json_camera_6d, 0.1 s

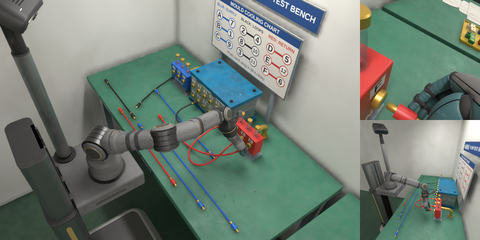R 266 128 1394, 19 41 89, 47 76 -45, 11, tips 13 28 105, 21 52 106, 5 50 105. Base. Camera 1190, 0 -69 -72
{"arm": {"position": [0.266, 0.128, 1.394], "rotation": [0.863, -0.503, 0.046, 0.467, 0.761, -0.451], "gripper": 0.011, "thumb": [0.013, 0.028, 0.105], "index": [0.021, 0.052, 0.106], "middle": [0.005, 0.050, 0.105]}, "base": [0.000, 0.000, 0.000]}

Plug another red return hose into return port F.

{"arm": {"position": [0.268, 0.128, 1.395], "rotation": [0.863, -0.503, 0.046, 0.467, 0.761, -0.451], "gripper": 0.000, "thumb": [0.014, 0.043, 0.100], "index": [0.019, 0.044, 0.103], "middle": [0.005, 0.043, 0.103]}, "base": [0.000, 0.000, 0.000]}
